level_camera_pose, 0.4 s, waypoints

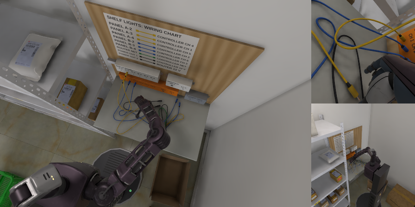R -91 1088 367, 23 97 5, -69 13 71, 53, tips 14 -5 104, 12 85 105, 5 37 62, -9 33 56, -18 32 49. Base. Camera 1977, 1 94 33, 100 -1 0
R477772342523597505431513571053t500500500i500500500m500500500r500500500l500500500 B500500500

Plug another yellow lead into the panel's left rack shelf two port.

R477771342527596507431515571059t499497499i501500499l501500500
